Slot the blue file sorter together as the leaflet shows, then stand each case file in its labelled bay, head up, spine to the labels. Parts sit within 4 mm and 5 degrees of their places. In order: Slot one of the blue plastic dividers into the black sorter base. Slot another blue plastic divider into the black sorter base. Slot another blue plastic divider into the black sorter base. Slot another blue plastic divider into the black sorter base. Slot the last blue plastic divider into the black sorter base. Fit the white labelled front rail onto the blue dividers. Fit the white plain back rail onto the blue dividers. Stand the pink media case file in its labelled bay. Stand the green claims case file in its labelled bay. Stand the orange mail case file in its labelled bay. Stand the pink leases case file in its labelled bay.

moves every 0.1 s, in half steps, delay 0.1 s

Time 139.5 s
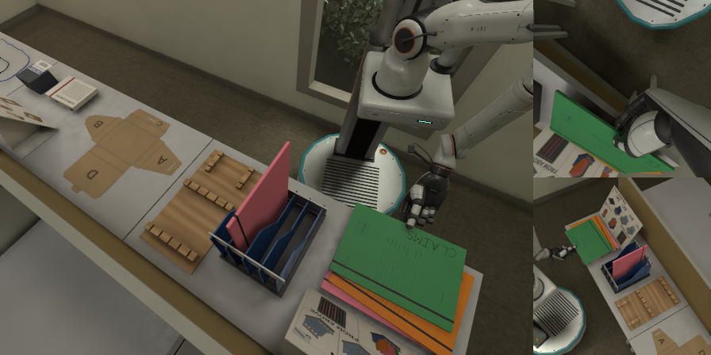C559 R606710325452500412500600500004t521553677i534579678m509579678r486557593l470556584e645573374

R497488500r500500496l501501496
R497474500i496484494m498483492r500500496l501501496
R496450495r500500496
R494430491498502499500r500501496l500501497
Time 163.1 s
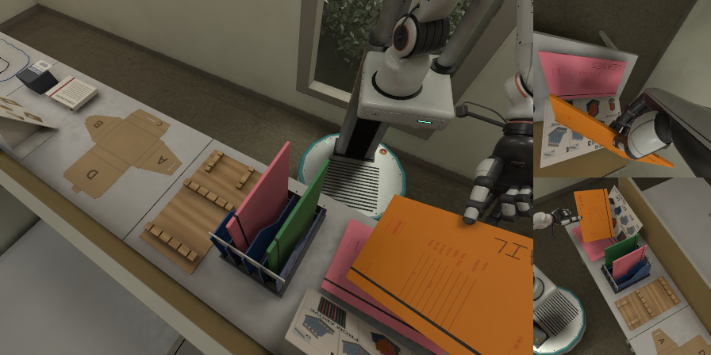C559 R602632300434518427557576467002t521552677i534575678m508577677r486560579l469560572e609530433

R460390487477500477500
R457392492477498477500
R453392496477498477500
R450394501479498478500
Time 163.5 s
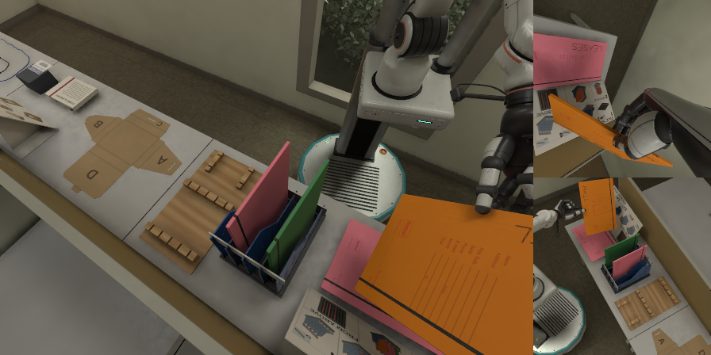C559 R593610297438519423570557457002t521552677i534575678m508577677r486560579l469560572e606530449

R445400508481496479500
R442402513479496481500
R437404519478496482500
R430412526477496484500
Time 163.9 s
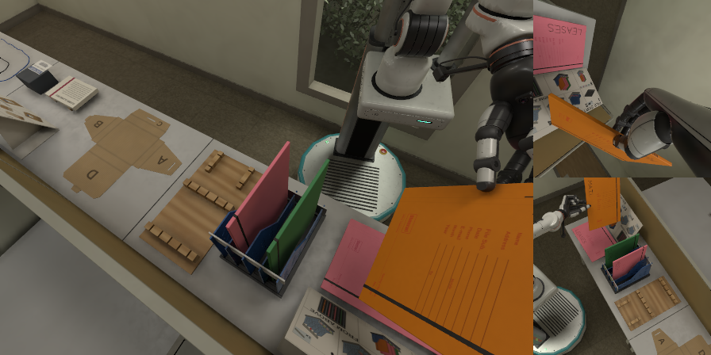C559 R582589298445518419580537453002t521552676i534575678m508577678r486560579l469560572e611533461

R422422538479496485500
R416434546480496486500
R414448552481498489500
R412460558483500490500
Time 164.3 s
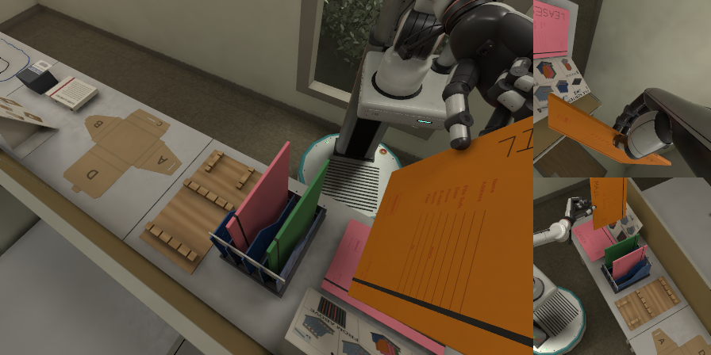C559 R565573307451513414586520454002t520553676i534575678m508577678r486560579l469560572e620534464

R412472562484502491500
R409480566486502492500
R408490567487504494500
R410494568486506495500
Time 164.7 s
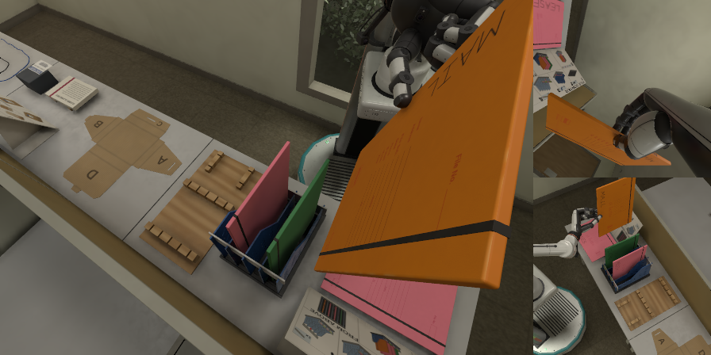C559 R547567321453508412588509453002t520553676i534575678m508578678r486560579l469560572e627534457

R411500570486506495500
R411504570488506496500
R411506570488504496500
R413508571490504497500
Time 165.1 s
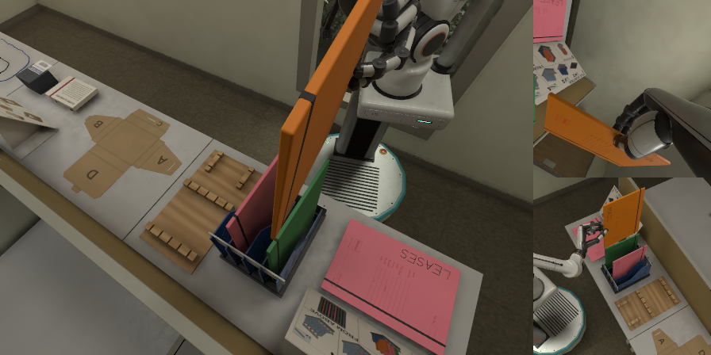C559 R528567337452503413587501452002t520553676i534575678m508578678r486560579l469560572e624532447

R412510572490504497500
R413510571488504499500
R422512562489504502500
R431512552492502504500
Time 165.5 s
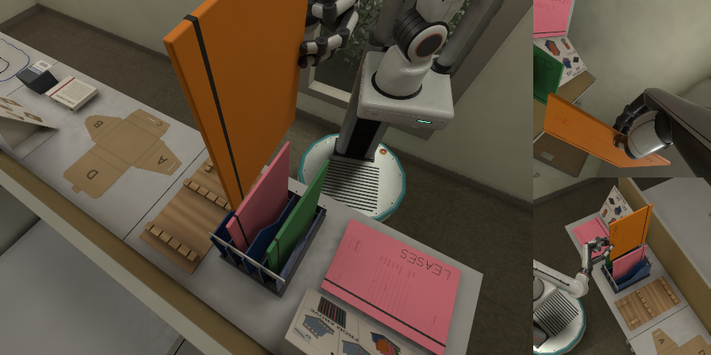C559 R510569353451497413587496451002t520553676i534575678m508578678r486560579l469560572e610530441

R450508536493502503500
R469504522t506533486i496483493r500501500
R486502510
hold
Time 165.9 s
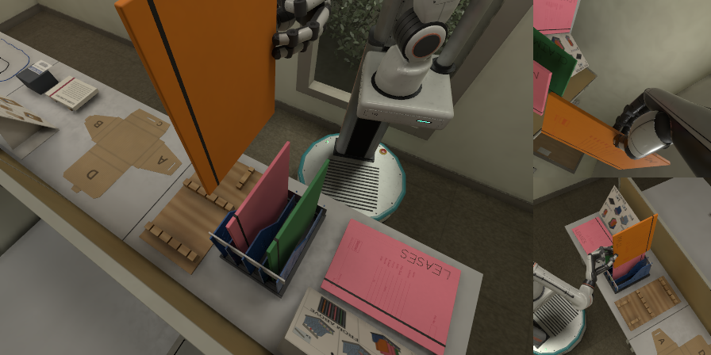C559 R501570361451494413587495451002t521553676i534575678m508578678r486560579l469560572e599530440

R500498497499502502500
hold
R501500498
R500508500497498500500
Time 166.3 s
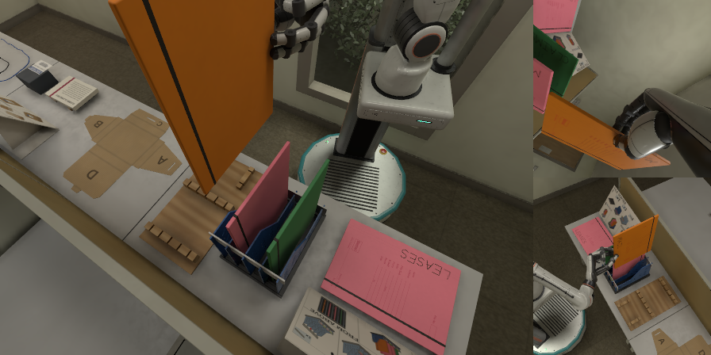C559 R500570361450494413587496451002t521553676i534575678m508578678r486561580l469560572e598530440

R497518498497496498500
R492536497496496495500
R492554497498494496500
R497576498
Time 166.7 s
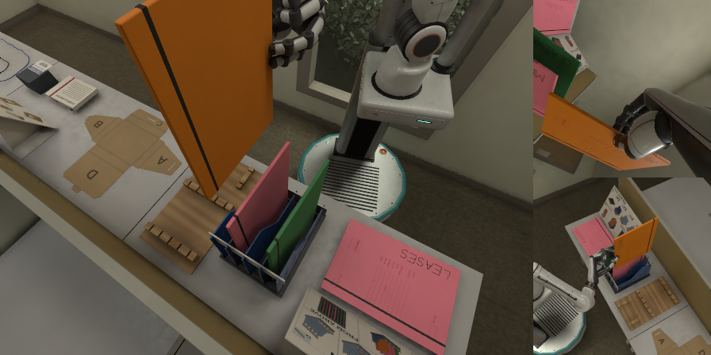C559 R499576360453494412588493453002t521553676i534575678m508578678r486561580l469560572e594531439

R498590499498498499500
R501598498t507533486i495482492
R501598498
R501598498
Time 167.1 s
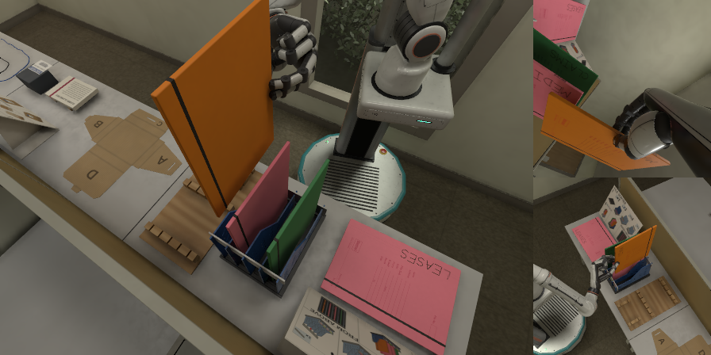C559 R499596360454493411589491455002t521553676i534575678m508578678r486561580l469560572e581534438

R501596498
R500600497
R497598493
R495594489
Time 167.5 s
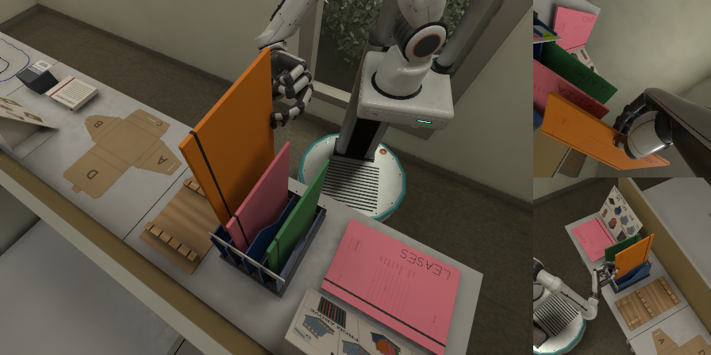C559 R498618359454493411589491455002t521553676i534575678m508578678r486561580l469560572e566540437

R495592487
R493582485
R495566487
R497546490
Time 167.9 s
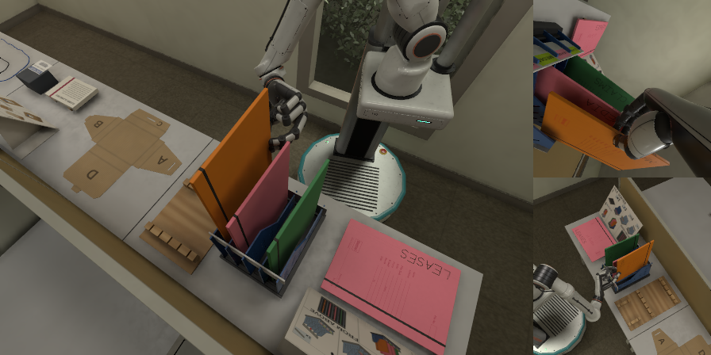C559 R497638356454493411589491455002t521553676i534575678m508578678r486561580l469560572e551550434

R499528494
R501510498
hold
R502498501
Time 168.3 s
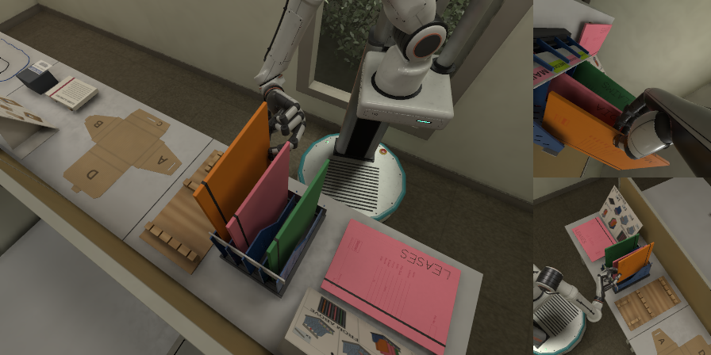C559 R496643355454494411589492455002t521553676i534575678m508578678r486561580l469560572e546555433

hold
hold
hold
R504496501
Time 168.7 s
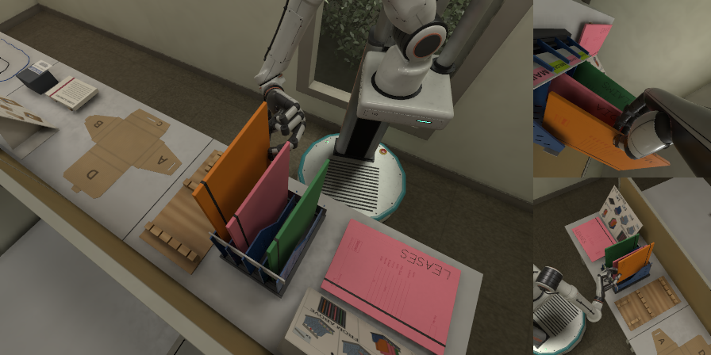C559 R496643355454494412589492454002t521553676i534575678m508578678r486561580l469560572e546554433

R506496499
hold
Ri494481491
hold
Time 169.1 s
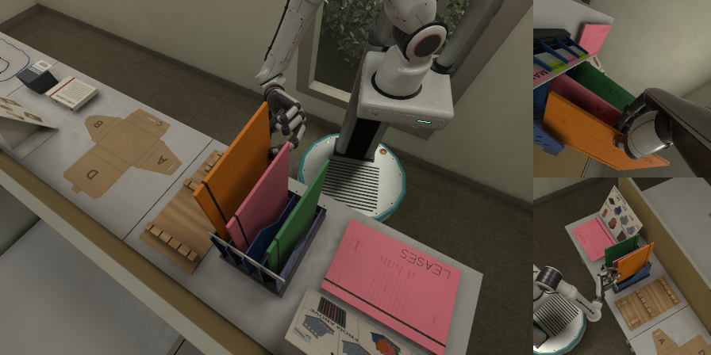C559 R496643355454494412589491454002t521553676i534576678m508578678r486561580l469560572e547554433

hold
R502510501499500502500
R500524503
R499544502499498502500
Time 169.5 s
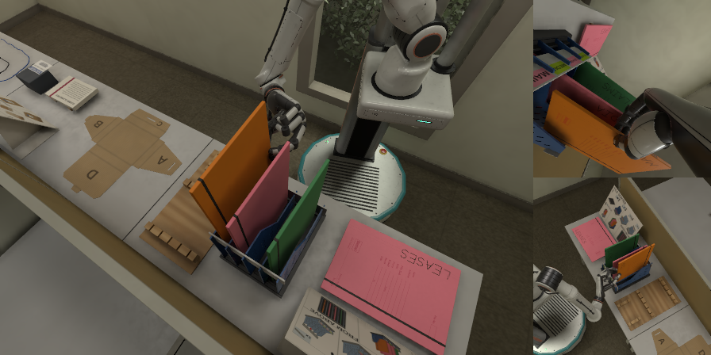C559 R496645355454494411589492454002t520554676i531576678m508578678r486561580l469560572e546555433

R502560501
R502570501499500502500
R503566502
R503550502
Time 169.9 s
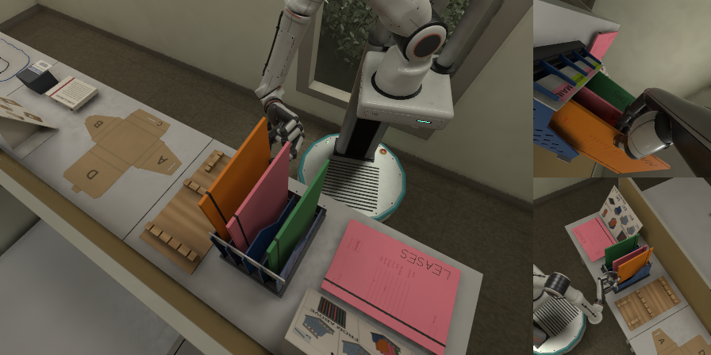C559 R496658355455493411589492455002t520554676i531576678m508578678r486561580l469560572e538564432

R503530502
R503512502
R504502501
hold
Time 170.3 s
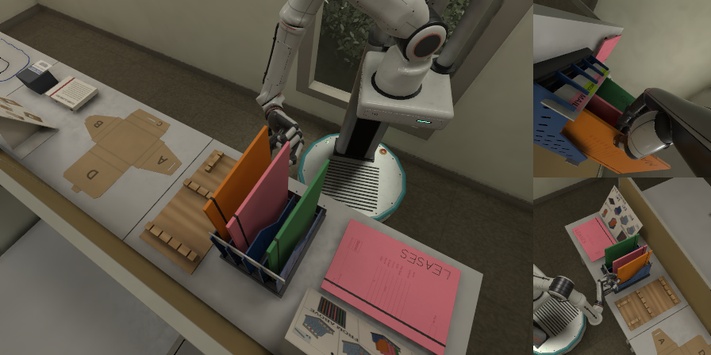C559 R497665356455493411589492455002t520554676i531576678m508578678r486561580l469560572e533570432

hold
R500500500500500503500
R500502500502498504500
R502506501502498504500
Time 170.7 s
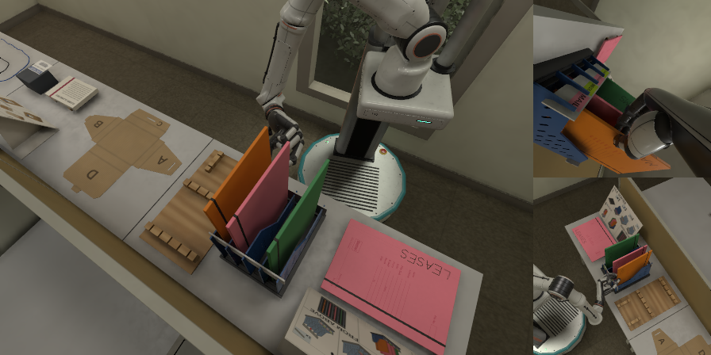C559 R496665355455494411589493455002t520554676i531576678m508578678r486561580l469560572e533569432

R502510501502498504500
R502514501t508532487i498481492m499484491
R502514501
R503512500
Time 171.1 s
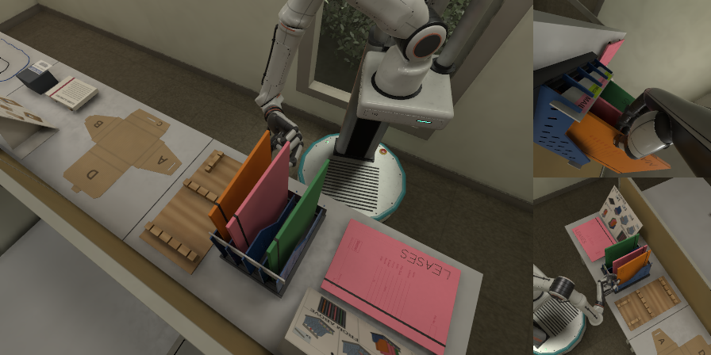C559 R496668356456494410590496456002t521553676i533576678m508578678r486561580l469560572e533571432

R503510500
hold
R502502501
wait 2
R500502500
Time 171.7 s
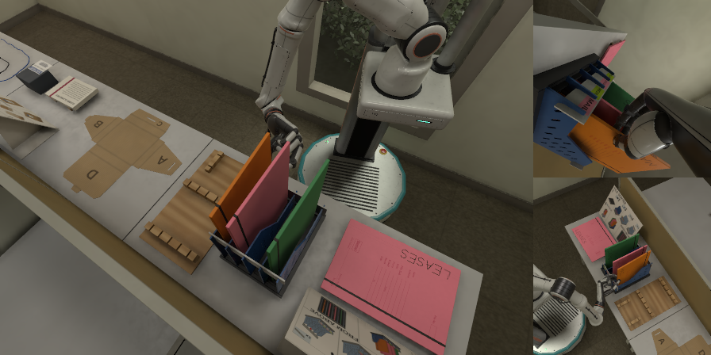C559 R496669356456494410590496456002t521553676i534576678m508578678r486561580l469560572e531573432

R499502502t505524491i496485494m500488494
Rt502508497i499495498m500496498
Rt500499500i500501500m500501500
Rt500499500
